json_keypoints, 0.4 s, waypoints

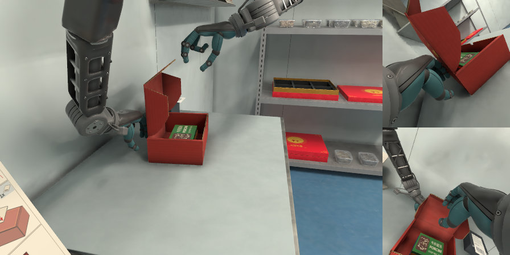R 133 12 1132, 40 19 -90, 90 11 43, 35, tips 15 21 124, 24 71 125, 6 72 125, -10 40 66. L 279 88 913, -7 -43 -90, 15 89 -44, 36, tips 15 -22 124, 24 -72 125, 6 -72 125, -10 -40 66. Base. Camera -63 823 1254, 23 -91 -35, -97 -25 0
{"right": {"points": [84.4, -11.3, 1239.2, 107.7, 8.6, 1119.9, 157.5, 14.9, 1143.6], "thumb": [15.4, 20.9, 124.4], "index": [23.6, 71.1, 125.4], "middle": [6.3, 71.5, 125.4], "ring": [-9.9, 40.4, 65.7]}, "left": {"points": [288.0, 140.0, 1020.7, 283.4, 112.7, 900.7, 275.1, 63.4, 925.1], "thumb": [14.7, -21.6, 124.3], "index": [23.7, -72.2, 125.4], "middle": [6.2, -72.3, 125.3], "ring": [-9.7, -39.9, 65.7]}, "base": [0.0, 0.0, 0.000]}

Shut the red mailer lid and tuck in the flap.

{"right": {"points": [183.1, 7.1, 1290.3, 173.2, 21.7, 1169.5, 217.7, 27.3, 1175.0], "thumb": [15.4, 28.9, 123.5], "index": [23.6, 65.9, 124.5], "middle": [6.3, 66.3, 124.4], "ring": [-9.9, 40.4, 64.7]}, "left": {"points": [288.4, 140.0, 1020.9, 283.9, 112.6, 900.8, 275.6, 63.3, 925.3], "thumb": [14.9, -21.7, 124.6], "middle": [6.1, -71.7, 125.3], "ring": [-9.7, -40.1, 65.2]}}
